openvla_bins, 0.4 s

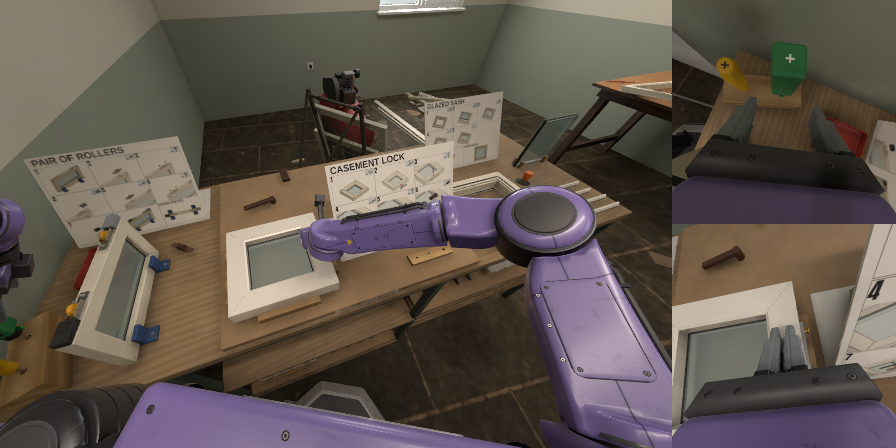R -67 23 677, -23 -5 97, 95 -24 22, 8. L -677 153 452, -47 77 44, -52 -64 56, 74. Base. Head 8 49. Camera 1497, 0 -65 -76

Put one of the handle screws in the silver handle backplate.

128 131 132 128 128 128 0 128 128 128 128 128 128 200 128 128 128 128 128
